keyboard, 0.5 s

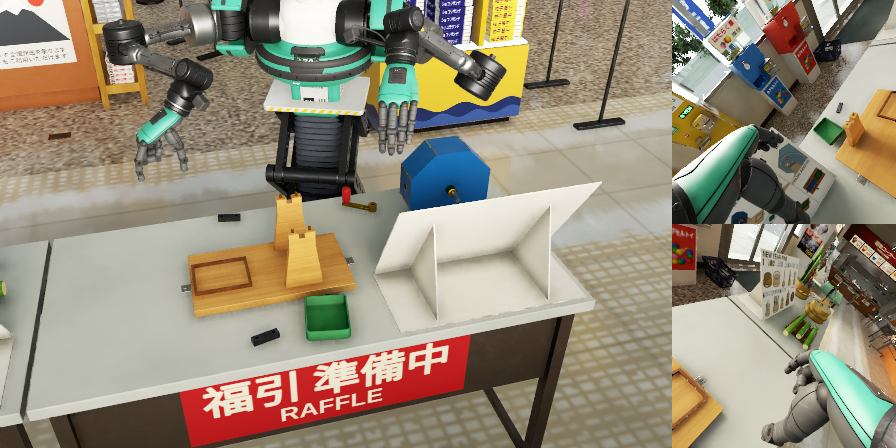R -391 730 1267, 1 100 -6, -89 -1 -45, 54, tips 15 -1 124, 16 94 125, 6 43 74, -10 40 66, -21 39 59. L 97 615 1203, 0 100 0, 15 0 99, 96, tips 15 12 123, 21 -106 124, 4 -106 125, -13 -107 122, -28 -104 102. Base. Camera 951, -1 57 82, 100 1 0

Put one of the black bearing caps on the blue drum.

R> a62 f91 s62 k2 e30 l1
